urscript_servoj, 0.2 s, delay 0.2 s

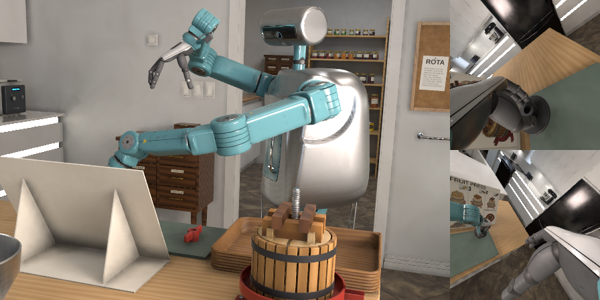R joints 112 11 -67 96 71 -109 77, 457 -4 423, 0 0 -100, 100 0 0, 96, tips 15 -12 123, 21 106 124, 4 106 125. L joints 78 27 -85 62 55 -49 38, 666 191 76, 1 0 -100, -99 12 -1, 25, tips 15 -27 124, 24 -68 126, 6 -67 125. Torso joints 360. Base. Camera 518 1595 506, -14 -97 -18, -99 14 3
servoj([1.9613, 0.1925, -1.1750, 1.6695, 1.2437, -1.9110, 1.3518]) # right
rq_move(0) # right
set_thumb([0.015, -0.012, 0.123]) # right
set_index([0.021, 0.106, 0.124]) # right
set_middle([0.004, 0.106, 0.125]) # right
servoj([1.3678, 0.4741, -1.4829, 1.0828, 0.9675, -0.8577, 0.6700]) # left
rq_move(189) # left
set_thumb([0.015, -0.027, 0.124]) # left
set_index([0.024, -0.068, 0.126]) # left
set_middle([0.006, -0.067, 0.125]) # left
set_torso([0.360])
set_base([0.000, 0.000, 0.0000])

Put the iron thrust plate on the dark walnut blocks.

servoj([1.9602, 0.1930, -1.1757, 1.6711, 1.2432, -1.9107, 1.3528]) # right
servoj([1.4497, 0.5053, -1.4910, 1.1485, 1.0219, -0.9315, 0.6695]) # left
rq_move(229) # left
set_thumb([0.018, -0.048, 0.117]) # left
set_index([0.023, -0.056, 0.122]) # left
set_middle([0.006, -0.059, 0.122]) # left
